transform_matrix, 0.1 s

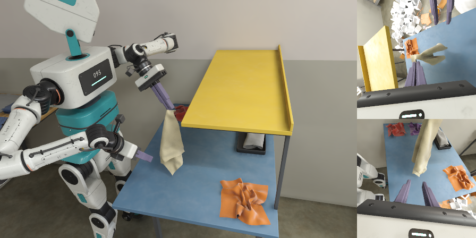R 427 -171 214, 17 62 -77, 97 -26 0, 40. L 476 1 345, 59 -17 -79, -81 -9 -58, 2. Base. Camera 887 -815 841, -36 77 -52, 92 37 -9
right matrix: 0.196 0.967 0.165 0.427 0.743 -0.257 0.618 -0.171 0.639 0.001 -0.769 0.214; gripper: 0.040
left matrix: -0.032 -0.807 0.590 0.476 -0.981 -0.088 -0.174 0.001 0.192 -0.585 -0.788 0.345; gripper: 0.002
base: 0.000 0.000 0.000

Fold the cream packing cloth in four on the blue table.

right matrix: 0.280 0.937 0.210 0.430 0.750 -0.350 0.561 -0.182 0.599 0.000 -0.801 0.208
left matrix: -0.029 -0.817 0.576 0.478 -0.979 -0.094 -0.182 -0.012 0.203 -0.569 -0.797 0.328; gripper: 0.005
